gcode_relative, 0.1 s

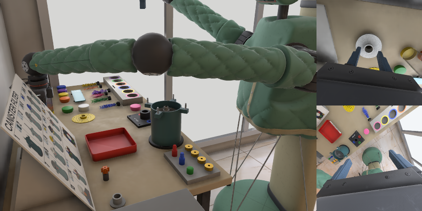R 609 -125 458, 0 1 -100, -9 -100 -1, 110. L 1021 46 57, 0 0 -100, 18 -98 0, 48. Base. Camera 674 1056 481, -10 -92 -37, -99 11 -1

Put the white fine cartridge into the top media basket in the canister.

T2 G91 G1 X0.3 Y0.2 Z-1.7
